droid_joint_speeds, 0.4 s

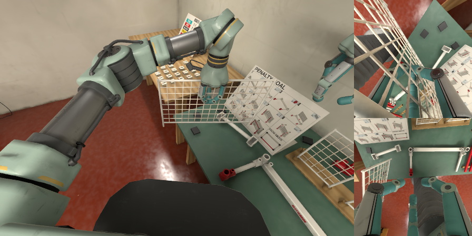R joints 130 59 -102 107 -113 134 6, 405 -331 485, 0 0 -100, -99 10 0, 40, tips 0 -28 147, 25 14 147, -24 14 147. L joints 92 -2 -79 69 -136 126 31, 525 -79 335, 0 0 -100, 100 7 0, 0, tips 0 6 145, 5 -1 146, -5 -1 146. Torso joints 408. Base. Head 5 49. Camera 104 5 710, 65 6 -76, 9 -100 0

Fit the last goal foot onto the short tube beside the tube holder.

[0.00, -0.02, 0.01, 0.02, 0.01, 0.01, 0.03, 0.71, 0.000, 0.000, 0.000, 0.000, 0.000, 0.000, 0.000, 0.000, 0.000, 0.00, 0.03, 0.00, 0.05, 0.00, 0.01, 0.02, 0.83, 0.000, 0.000, 0.000, 0.000, 0.000, 0.000, 0.000, 0.000, 0.000, 0.000, 0.028, -0.049, 0.002, 0.00, 0.00]
